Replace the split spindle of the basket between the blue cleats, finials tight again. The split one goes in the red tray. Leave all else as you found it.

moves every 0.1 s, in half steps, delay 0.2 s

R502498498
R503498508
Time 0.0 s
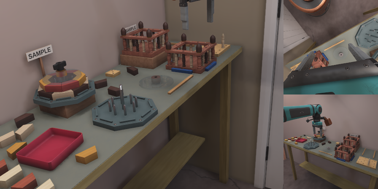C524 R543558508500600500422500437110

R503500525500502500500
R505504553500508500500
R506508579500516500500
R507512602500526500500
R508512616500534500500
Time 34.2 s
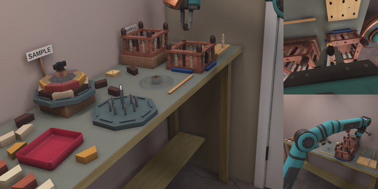C524 R545581606487597479584499446023

R549528540502628500500
R544542536504628500500
R533556526502628500500
R522566519502626498500
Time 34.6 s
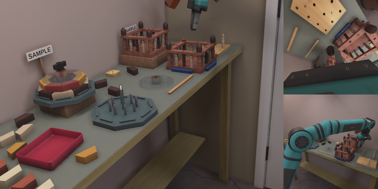C524 R553583613477597491532499405023

R513578512502614500500
R505588507504596499500
R504586500504562499500
R500576498
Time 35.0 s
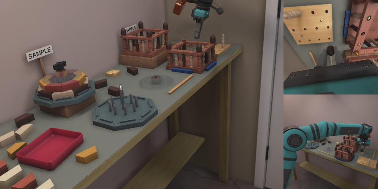C524 R558597617478597511451499413023

R500556496
R500536498500500500500
R500516496
hold
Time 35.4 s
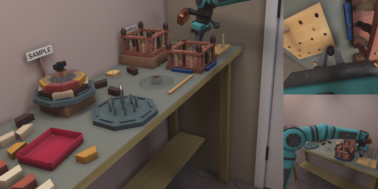C524 R559608618482597516435500424023

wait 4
R498498498
hold
hold
R498498498500500500510
hold
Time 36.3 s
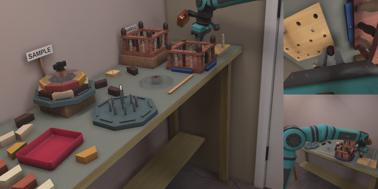C524 R558611618482597516435500424023

hold
hold
R500490498
R500476498
R500452498
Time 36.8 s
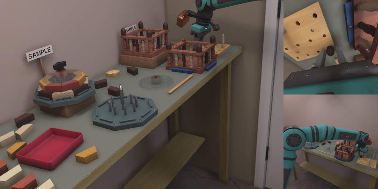C524 R558611618482597516435500424033

R500426498500504500500
R502402498500522500500
R502386498500550500500
R497388492500574500500
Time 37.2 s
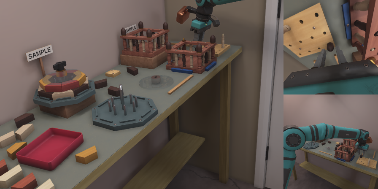C524 R558604618482597516435500424033

R484402480500588500500
R467432462500596500500
R449462441500602498500
R439484426500608498500
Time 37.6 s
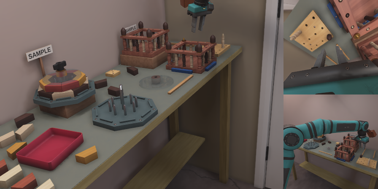C524 R558586617488597521412499453033

R434494419500612498500
R430496417502614500500
R428498414500616500500
R427498410500616500500
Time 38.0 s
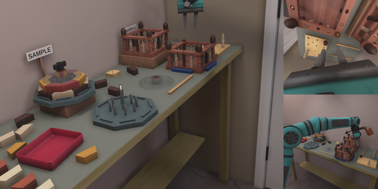C524 R548581606504597523401500515033

R425498406498620500500
R423500406498622500500
R425504408498618500500
R430512415498610500500
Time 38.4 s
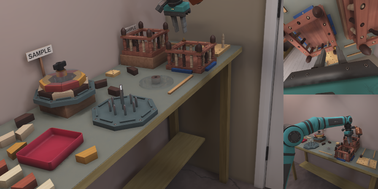C524 R535581590518597516435499576033

R446532433498586500500
R465546455498562500500
R485552478496534500500
R495542491496516501500
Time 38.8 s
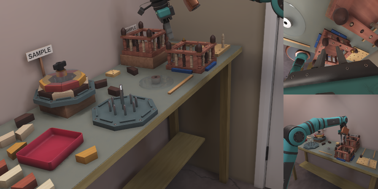C524 R523583576524597503496498600033

R500524498
hold
R502500500500500500500
hold
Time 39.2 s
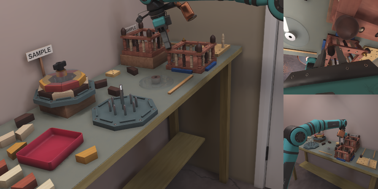C524 R521591573524597497511500599033

hold
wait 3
R504496499
R506496501
hold
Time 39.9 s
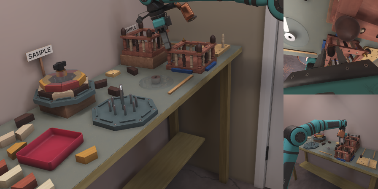C524 R521592573524597497511500599033

hold
hold
hold
R502498498500454500467
R504498499500406500500
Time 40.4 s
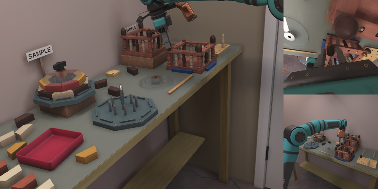C524 R521592573524597497511500599033

R504496499500368502500
R504496499502360500500
R504496499502360500500
R504496499502362500500
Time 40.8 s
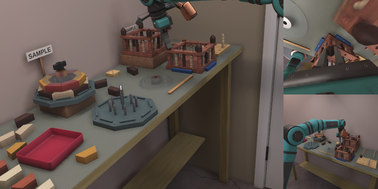C524 R521592573523597507469501595022

R502496500502364500500
R502496500502368500500
R502496500502370500500
R502496500500374500500
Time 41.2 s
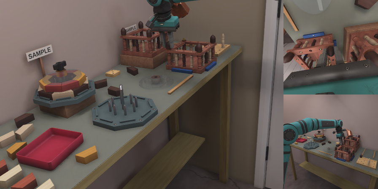C524 R521592573510597522409500541022

R502496498500378500500
R502496498500382502500
R502496498500382502500
R502496498502382502500
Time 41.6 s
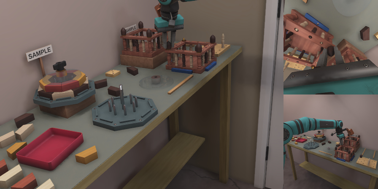C524 R521592573492597522406500466022

R502496498500380502500
R502496498500380502500
R502496498500380500500
R500496498500378500500
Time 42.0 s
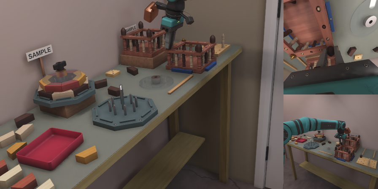C524 R521592573479597512451500413022

R500496498500376500500
R502496498500372500500
R502496498500368500500
R502496498498362500500
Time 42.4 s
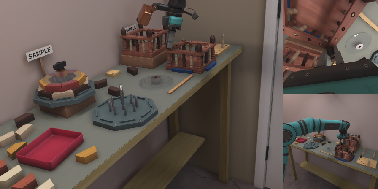C524 R521592573477597495522500402022

R502496498498360500500
R502496498498356500500
R502496496498366500500
R502496498498406500500
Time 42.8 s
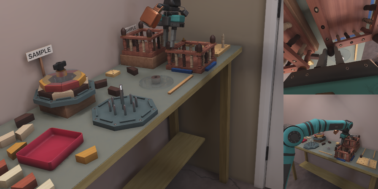C524 R521592573488597480586500449022

hold
hold
R502496498500498500500
R502498498
